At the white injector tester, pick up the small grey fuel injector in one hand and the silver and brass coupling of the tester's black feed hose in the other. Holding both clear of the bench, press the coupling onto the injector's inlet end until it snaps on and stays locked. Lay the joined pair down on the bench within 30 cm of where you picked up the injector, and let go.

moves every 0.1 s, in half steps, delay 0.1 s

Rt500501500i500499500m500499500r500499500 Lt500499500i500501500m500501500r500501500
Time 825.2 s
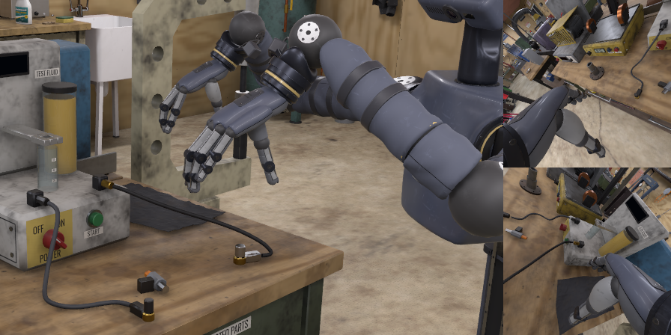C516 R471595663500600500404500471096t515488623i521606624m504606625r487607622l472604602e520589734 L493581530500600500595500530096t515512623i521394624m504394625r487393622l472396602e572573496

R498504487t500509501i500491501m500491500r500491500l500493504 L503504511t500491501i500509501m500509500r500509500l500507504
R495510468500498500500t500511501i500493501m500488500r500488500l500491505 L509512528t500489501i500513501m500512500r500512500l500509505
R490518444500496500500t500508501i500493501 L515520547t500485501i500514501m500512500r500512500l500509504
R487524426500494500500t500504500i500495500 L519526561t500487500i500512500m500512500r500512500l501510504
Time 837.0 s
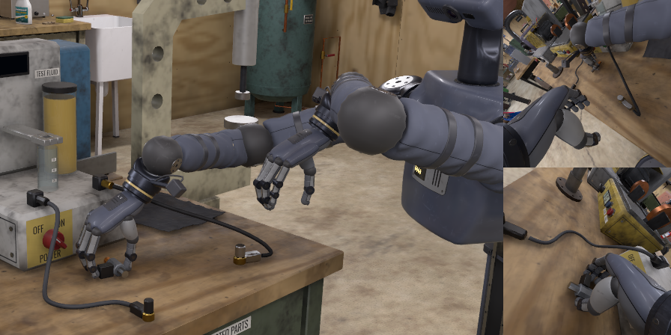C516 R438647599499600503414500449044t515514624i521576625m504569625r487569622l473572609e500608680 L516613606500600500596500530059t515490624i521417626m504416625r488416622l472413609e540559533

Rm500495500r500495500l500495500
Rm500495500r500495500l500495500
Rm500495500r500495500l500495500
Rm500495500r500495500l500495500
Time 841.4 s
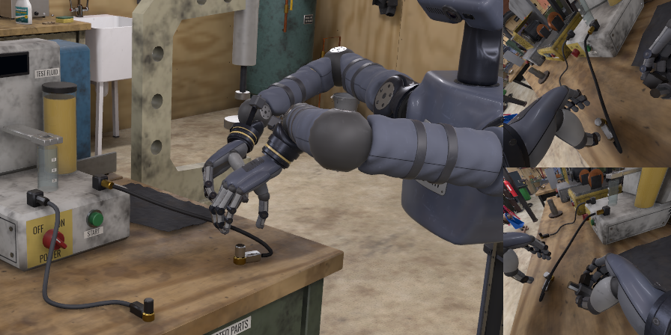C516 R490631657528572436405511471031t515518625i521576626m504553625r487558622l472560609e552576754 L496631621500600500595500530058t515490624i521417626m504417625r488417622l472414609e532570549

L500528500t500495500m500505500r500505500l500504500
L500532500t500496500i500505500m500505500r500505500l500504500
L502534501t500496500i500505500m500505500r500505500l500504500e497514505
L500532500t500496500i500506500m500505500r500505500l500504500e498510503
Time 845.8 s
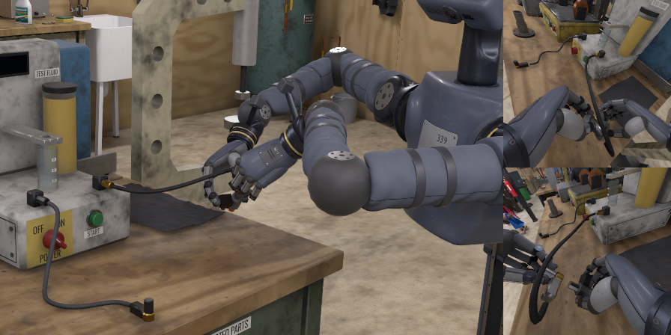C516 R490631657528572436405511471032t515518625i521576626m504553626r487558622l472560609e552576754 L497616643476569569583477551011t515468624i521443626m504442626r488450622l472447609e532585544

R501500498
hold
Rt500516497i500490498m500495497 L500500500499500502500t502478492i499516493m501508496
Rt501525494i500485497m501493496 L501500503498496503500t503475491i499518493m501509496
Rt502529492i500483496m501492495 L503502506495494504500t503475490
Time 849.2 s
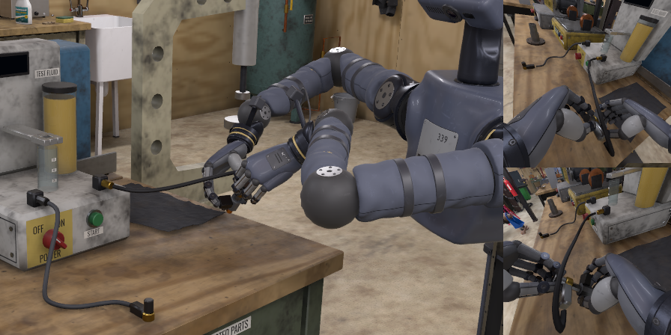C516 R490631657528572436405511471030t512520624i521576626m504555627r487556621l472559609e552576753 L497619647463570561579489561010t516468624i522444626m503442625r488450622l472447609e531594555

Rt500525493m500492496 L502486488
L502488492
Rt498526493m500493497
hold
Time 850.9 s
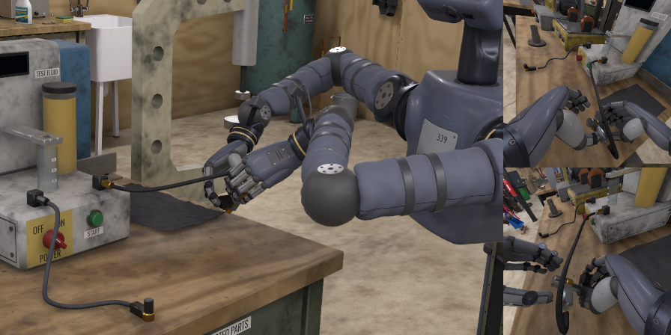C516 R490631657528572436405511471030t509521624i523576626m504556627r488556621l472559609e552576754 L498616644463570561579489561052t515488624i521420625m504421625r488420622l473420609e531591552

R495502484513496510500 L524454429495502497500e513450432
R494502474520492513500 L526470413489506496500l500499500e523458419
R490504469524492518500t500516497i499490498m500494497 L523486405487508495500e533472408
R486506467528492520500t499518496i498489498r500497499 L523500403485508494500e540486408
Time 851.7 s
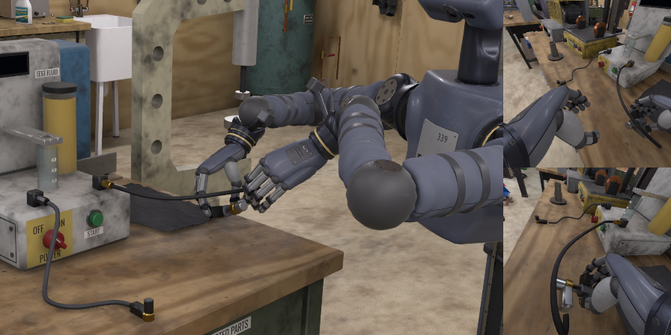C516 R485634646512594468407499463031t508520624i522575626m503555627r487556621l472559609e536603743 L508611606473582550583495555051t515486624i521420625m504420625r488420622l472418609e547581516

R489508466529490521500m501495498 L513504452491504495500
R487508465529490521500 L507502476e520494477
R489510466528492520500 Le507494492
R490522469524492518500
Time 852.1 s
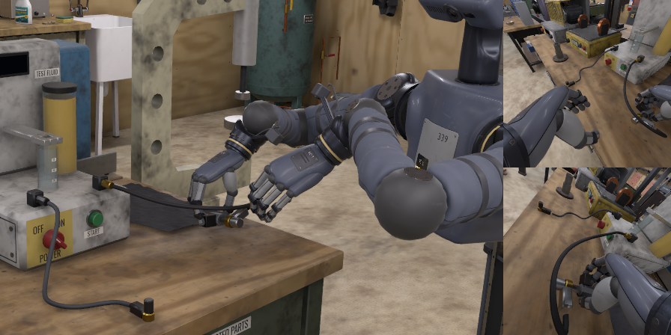C516 R482636640500599487410494456031t508520624i522575626m504555627r488556621l472559609e528611734 L510611599475585547584495553051t515486624i521420625m504420625r488420622l472418609e552581511

R491534475522492514500
R494538485515496511500
R499534493
R503530499
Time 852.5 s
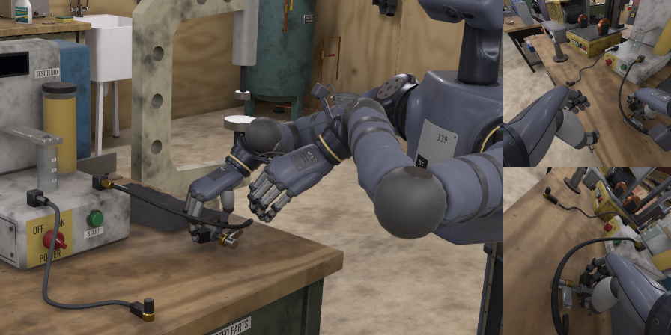C516 R480644636490600501413492452031t508520624i522575626m504555627r488556621l472559609e522618725 L510611599475585547584495554051t515486624i521420625m504420625r488420622l472418609e552580511

R502524501
hold
hold
R500506500
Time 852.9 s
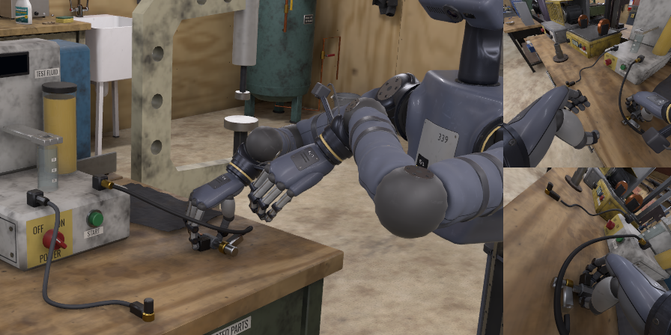C516 R480646636490600500413491452031t508520624i522575626m504555627r488556621l472559609e523618725 L510611599475585547584495554051t515486624i521420625m504420625r488420622l472418609e552580511

hold
R500500500500500500500
hold
Rm500496499r501496498
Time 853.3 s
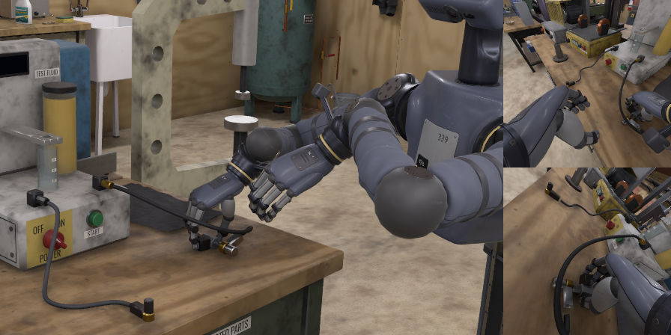C516 R480646636490600501413492452031t508520624i522575626m504555627r488556621l472559609e523619725 L510611599475585547584495554051t515486624i521420625m504420625r488420622l472418609e552580511

hold
R500500500
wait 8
Rt500511498i499494499m500498499r500498499
Rt500501500i500499500m500499500r500499500
Rt500499500i500501500m500501500r500501500l500502500
Rt500498500i500503500m500503500r500503500l500503500
Rt500497500i500504500m500504500r500504500l500505500
Rt501494499i500507499m500511500r500507500l500510500
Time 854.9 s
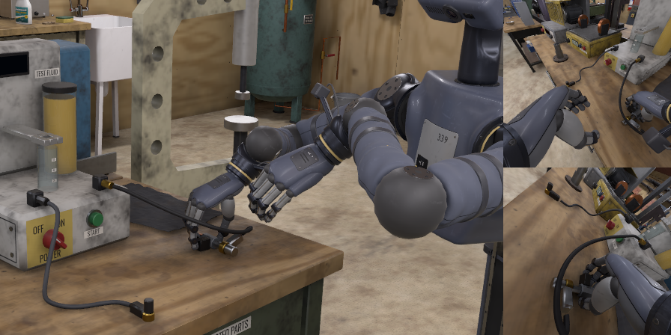C516 R480646636490600500413492452035t508517624i523578626m503557627r488558621l472561609e523618725 L510611599475585547584495554051t515486624i521420625m504420625r488420622l472418609e552580511

Rt504488500i499513500m501520499r500524500l500522500
Rt505485500i499517500m501530498r500524501l500526499
Rt505490500i499511500l500518499
Rt504494500i499502499r500512500l501507499
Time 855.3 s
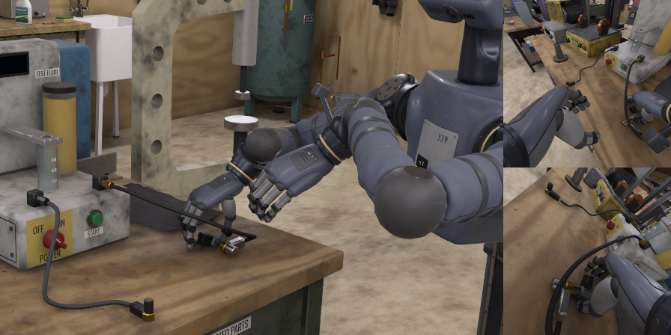C516 R480646636490600500413492452061t511507624i522590626m504576627r488577622l472582610e523618725 L510611599475585547584495554051t515486624i521420625m504420625r488420622l472418609e552580511

Rt503498500i499496499m500504499
Ri500495500l501500500
Rt502499500i500497500m500499500
Rl500501500
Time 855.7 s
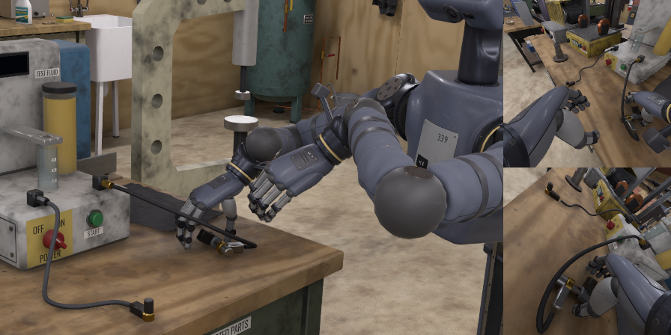C516 R480646636490600500413492452073t516501624i521589625m504589625r488589622l473590609e523618725 L510611599475585547584495554051t515486624i521420625m504420625r488420622l472418609e552580511

Rt502500500
Rl500501500
Rt501501501l500502499
hold
R500494500
R500482500t500502500
R502460501500500500500t499502500l499503499
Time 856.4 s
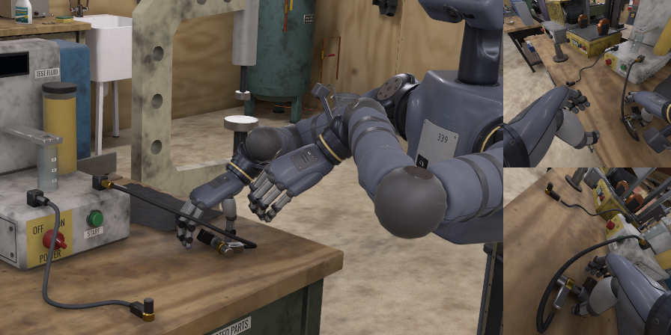C516 R480645636490600501413492452072t516502625i521589625m504589625r488589622l473588609e523618725 L510611599475585547584495554051t515486624i521420625m504420625r488420622l472418609e552580511

R505438503
R514426508
R523422515
R531426522
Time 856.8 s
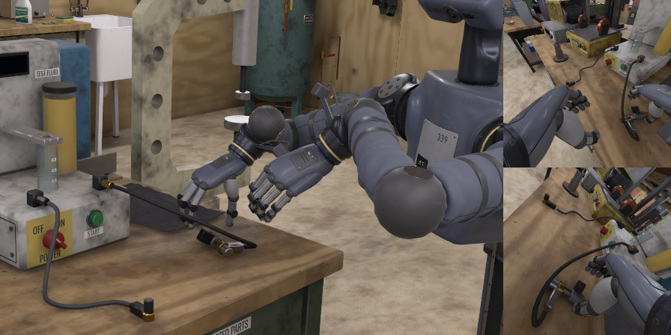C516 R481634637490600500413492452071t515504625i521589625m504589625r488589622l473589609e520614724 L510611599475585547584495554051t515486624i521420625m504420625r488420622l472418609e552580511

R536436525
R535448524
R527462517
R517478510
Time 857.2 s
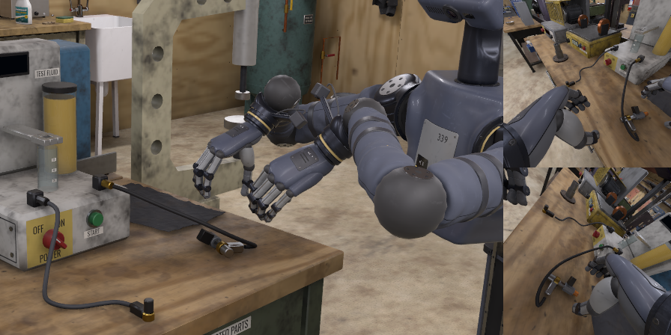C516 R489619643490600500413491452071t515504625i521589625m504589625r488589622l473589609e519607728 L510611599475585547584495554051t515486624i521420625m504420625r488420622l472418609e552580511

R507490504
hold
hold
hold
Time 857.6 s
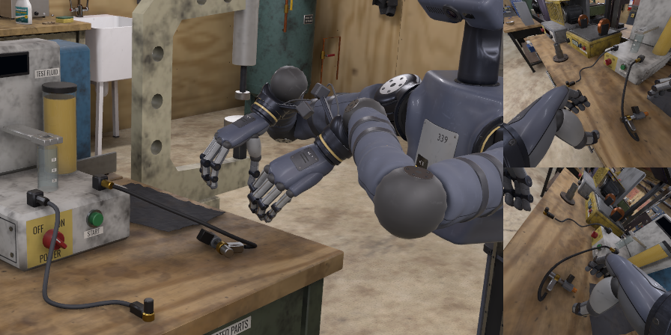C516 R491617643490600500413492452071t515504625i521589625m504589625r488589622l473589609e519606728 L510611599475585547584495554051t515486624i521420625m504420625r488420622l472418609e552580511

hold
hold
hold
hold
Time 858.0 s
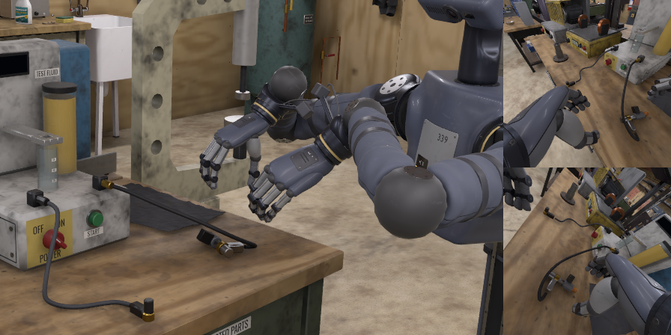C516 R491617643490600501413492452071t515504625i521589625m504589625r488589622l473589609e519606728 L510611599475585547584495554051t515486624i521420625m504420625r488420622l472418609e552580511

hold
hold
hold
hold
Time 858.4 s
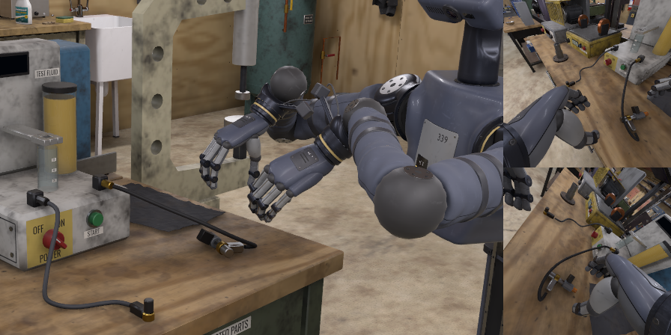C516 R491617643490600501413492452071t515504625i521589625m504589625r488589622l473589609e519606728 L510611599475585547584495554051t515486624i521420625m504420625r488420622l472418609e552580511

done
